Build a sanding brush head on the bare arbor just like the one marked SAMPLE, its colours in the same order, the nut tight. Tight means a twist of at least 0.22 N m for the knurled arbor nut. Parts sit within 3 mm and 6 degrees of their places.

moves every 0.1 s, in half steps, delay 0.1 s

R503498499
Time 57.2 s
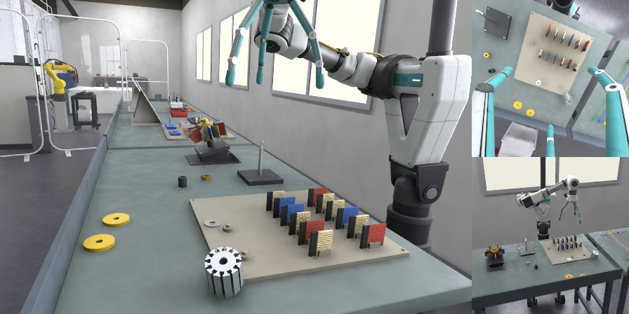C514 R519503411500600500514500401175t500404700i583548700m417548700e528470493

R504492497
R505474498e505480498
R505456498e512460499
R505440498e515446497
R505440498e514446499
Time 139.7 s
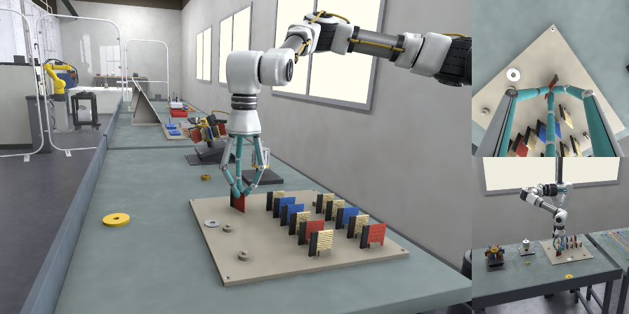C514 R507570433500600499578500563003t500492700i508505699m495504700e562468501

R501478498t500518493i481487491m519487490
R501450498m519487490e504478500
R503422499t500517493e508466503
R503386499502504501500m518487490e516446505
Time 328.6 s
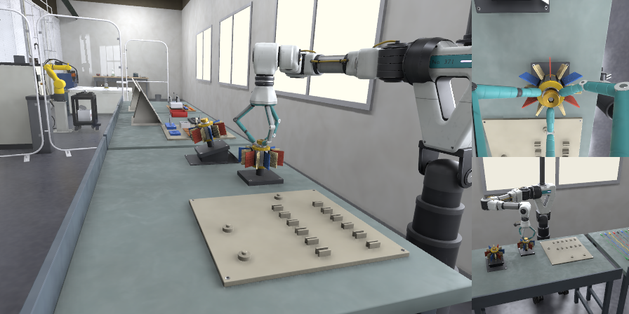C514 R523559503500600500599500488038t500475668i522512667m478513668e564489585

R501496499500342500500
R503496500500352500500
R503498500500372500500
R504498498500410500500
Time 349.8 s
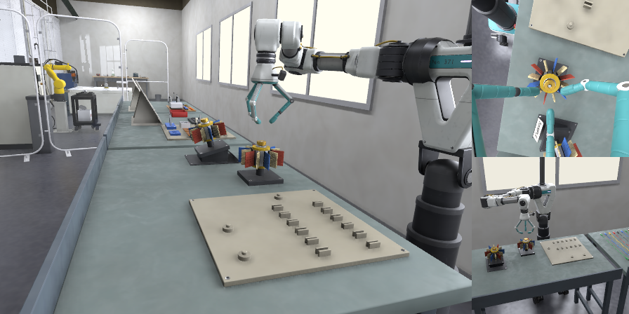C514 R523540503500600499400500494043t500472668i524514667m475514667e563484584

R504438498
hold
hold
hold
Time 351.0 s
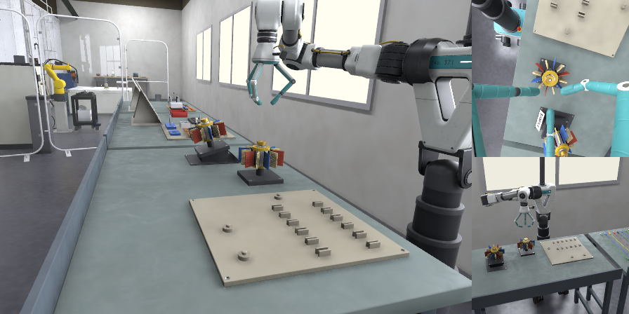C514 R523528503500600500400500494044t500472668i525514667m475514667e562480583

done
